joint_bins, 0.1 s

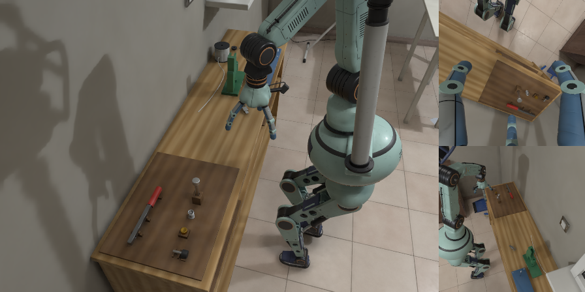R joints -47 -3 120 -8 57 -38, 239 251 308, 0 0 -100, 0 100 0, 142, tips 0 -82 147, 71 41 147, -71 41 147. Torso joints 246. Base. Camera 66 1070 1018, 24 -68 -70, -95 -31 -2

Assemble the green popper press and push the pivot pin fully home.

128 128 128 128 128 128 255 128 128 128 128 128 128 128 128 128 128 131 128 130
